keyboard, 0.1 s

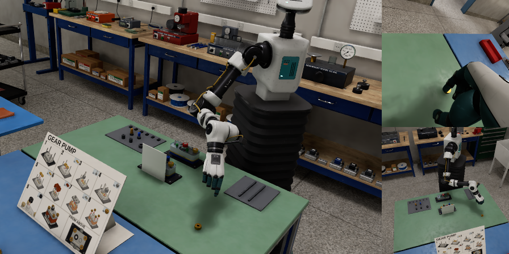R 166 784 1137, 1 100 0, -2 0 -100, 21, tips 15 21 124, 15 72 126, 6 43 74, -10 40 66, -21 39 60. Base. Camera 905, 4 43 90, 100 -9 0

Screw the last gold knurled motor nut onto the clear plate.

> a12 f11 s19 x1
